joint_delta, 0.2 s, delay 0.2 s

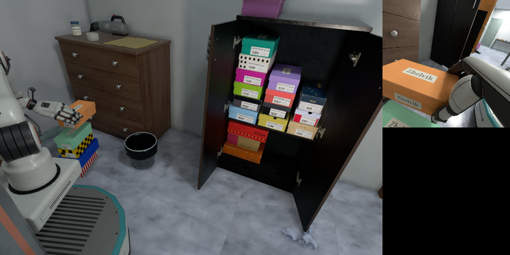R joints -43 49 89 -81 92 141, 621 220 498, 41 -23 -88, -1 -97 25, 124, tips 20 -5 178, 30 146 178, 5 135 179, -18 135 173, -39 138 150. Torso joints 176. Base. Camera -473 -628 1227, 83 5 -55, 9 -100 4

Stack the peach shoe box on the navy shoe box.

R549374640489485509486t502532504i498476505m501486500r500499500
